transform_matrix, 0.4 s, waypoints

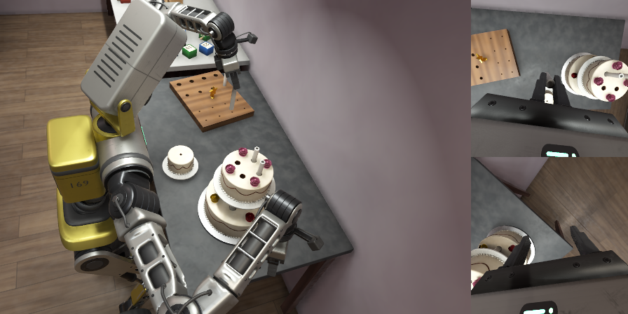R 358 -403 269, 12 -8 -99, -58 -82 0, 80. L 442 146 379, 34 -7 -94, -21 -98 0, 14. Base. Camera 24 -689 1062, 33 58 -74, 93 -35 14
right matrix: 0.807 -0.579 0.118 0.358 -0.573 -0.816 -0.078 -0.403 0.141 -0.005 -0.990 0.269; gripper: 0.080
left matrix: 0.918 -0.207 0.339 0.442 -0.195 -0.978 -0.068 0.146 0.346 -0.004 -0.938 0.379; gripper: 0.014
base: 0.000 0.000 0.000

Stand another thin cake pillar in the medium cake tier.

right matrix: 0.807 -0.578 0.118 0.358 -0.573 -0.816 -0.077 -0.403 0.140 -0.005 -0.990 0.269
left matrix: 0.821 -0.488 0.297 0.411 -0.459 -0.873 -0.166 -0.001 0.340 0.000 -0.940 0.405; gripper: 0.008
